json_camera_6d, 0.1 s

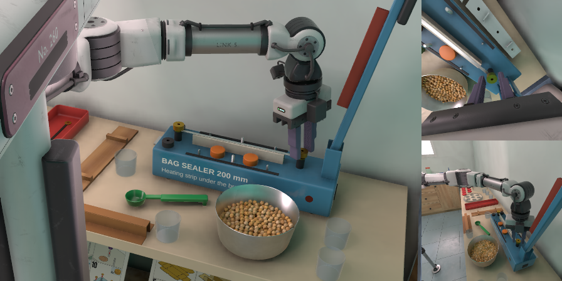R 177 16 1141, 7 86 50, 76 -37 53, 29. Base. Camera 710, 7 -85 -52
{"arm": {"position": [0.177, 0.016, 1.141], "rotation": [-0.643, -0.346, 0.683, 0.762, -0.372, 0.530], "gripper": 0.029}, "base": [0.000, 0.000, 0.000]}

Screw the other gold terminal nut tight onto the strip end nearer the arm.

{"arm": {"position": [0.177, 0.016, 1.141], "rotation": [-0.595, -0.364, 0.716, 0.800, -0.352, 0.486], "gripper": 0.010}, "base": [0.000, 0.000, 0.000]}
